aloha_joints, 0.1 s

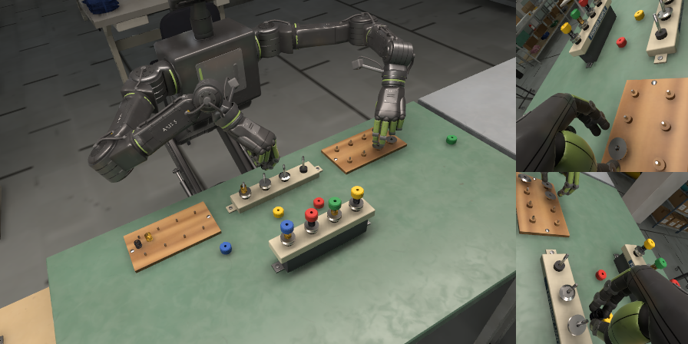R joints 83 42 -58 111 77 -84 27, 475 -105 110, -1 0 -100, 78 62 -1, 5, tips 14 37 124, 25 57 126, 6 57 124, -10 43 56, -22 42 51. L joints 92 57 -82 89 104 -64 -22, 541 247 59, 1 -2 -100, -62 78 -2, 40, tips 15 -19 124, 24 -74 125, 6 -74 125, -10 -40 66, -22 -39 60. Torso joints 277. Base. Camera 1113 -468 743, -65 35 -67, 55 83 -10
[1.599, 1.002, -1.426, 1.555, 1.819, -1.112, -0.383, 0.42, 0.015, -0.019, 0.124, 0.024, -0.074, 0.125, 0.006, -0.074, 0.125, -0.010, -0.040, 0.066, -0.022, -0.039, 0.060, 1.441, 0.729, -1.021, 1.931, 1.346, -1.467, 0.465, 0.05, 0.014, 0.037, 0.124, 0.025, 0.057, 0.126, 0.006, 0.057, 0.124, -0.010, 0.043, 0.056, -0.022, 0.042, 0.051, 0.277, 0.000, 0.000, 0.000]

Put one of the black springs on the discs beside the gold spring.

[1.588, 1.004, -1.427, 1.558, 1.815, -1.102, -0.386, 0.42, 0.015, -0.019, 0.124, 0.024, -0.075, 0.125, 0.006, -0.074, 0.125, -0.010, -0.041, 0.066, -0.021, -0.039, 0.060, 1.433, 0.734, -1.022, 1.938, 1.340, -1.462, 0.466, 0.00, 0.018, 0.052, 0.118, 0.022, 0.045, 0.121, 0.005, 0.052, 0.122, -0.011, 0.043, 0.056, -0.021, 0.042, 0.051, 0.277, 0.000, 0.000, 0.000]
